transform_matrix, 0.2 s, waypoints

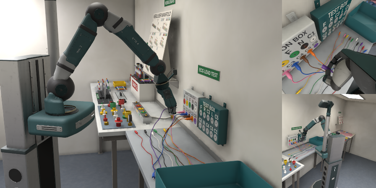R 491 286 184, -8 65 -76, 49 -63 -59, 0, tips 18 35 106, 19 56 108, 7 45 62. Base. Camera 652 -1091 575, -21 95 -22, 98 22 0
matrix: 0.866 0.495 -0.075 0.491 0.419 -0.635 0.649 0.286 0.273 -0.594 -0.757 0.184; gripper: 0.000; thumb: 0.018 0.035 0.106; index: 0.019 0.056 0.108; middle: 0.007 0.045 0.062
base: 0.000 0.000 0.000

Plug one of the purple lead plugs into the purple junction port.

matrix: 0.922 0.386 -0.017 0.526 0.302 -0.692 0.656 0.275 0.241 -0.610 -0.755 0.162; thumb: 0.019 0.040 0.103; index: 0.020 0.049 0.104
